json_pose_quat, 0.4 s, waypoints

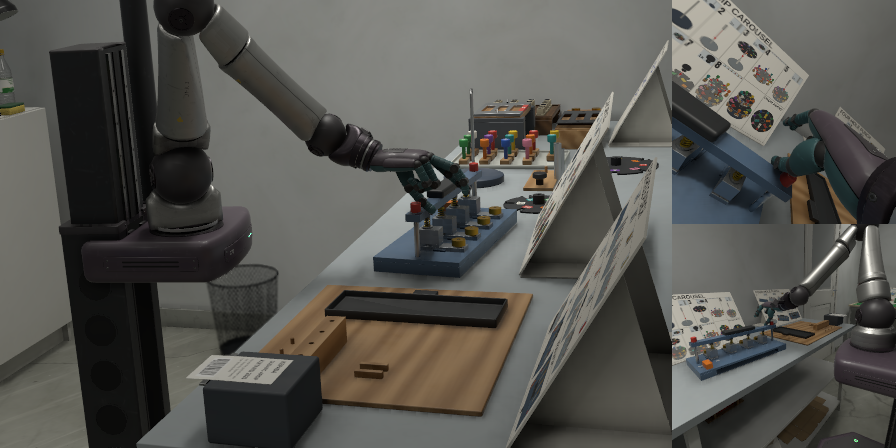R 537 4 128, 48 -8 -87, 87 -11 49, 60, tips 17 31 126, 24 105 125, 6 106 125, -10 40 66, -21 39 60. Base. Camera 716 -1793 568, -19 95 -25, 98 18 -6
{"arm": {"position": [0.537, 0.004, 0.128], "rotation": [0.193, 0.729, 0.637, 0.161], "gripper": 0.060, "thumb": [0.017, 0.031, 0.126], "index": [0.024, 0.105, 0.125], "middle": [0.006, 0.106, 0.125], "ring": [-0.010, 0.040, 0.066], "little": [-0.021, 0.039, 0.060]}, "base": [0.000, 0.000, 0.000]}

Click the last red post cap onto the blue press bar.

{"arm": {"position": [0.526, 0.001, 0.115], "rotation": [0.189, 0.726, 0.643, 0.153], "gripper": 0.096, "thumb": [0.001, -0.040, 0.105], "index": [0.024, 0.106, 0.124], "middle": [0.006, 0.106, 0.126]}}
